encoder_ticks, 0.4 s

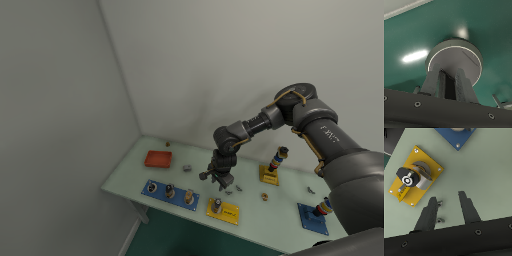R joints 90 25 -125 114 -57 -14 -119, 424 -201 97, 0 0 -100, 91 41 0, 38. L joints -32 16 -17 135 21 -100 -147, 190 260 18, 0 0 -100, 50 -87 0, 30. Torso joints 825. Base. Camera 132 -17 748, 73 -15 -67, -21 -98 0
3069,2333,623,3343,1401,1892,691,38,1678,2228,1854,3586,2282,908,372,30,825,0,0,2048

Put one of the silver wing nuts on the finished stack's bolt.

2993,2451,635,3319,1413,1837,700,38,1679,2227,1856,3585,2285,907,366,30,825,0,0,2048
